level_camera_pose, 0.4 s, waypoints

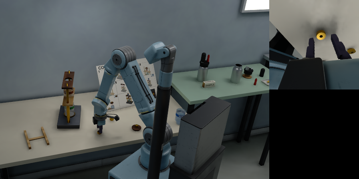R -123 1123 1514, 0 100 0, -34 0 94, 42. Base. Camera 1159, 3 49 87, 100 -6 0
R469781629500600500466500594042 B500500500

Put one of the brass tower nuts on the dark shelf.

R469785630500600500465500594042
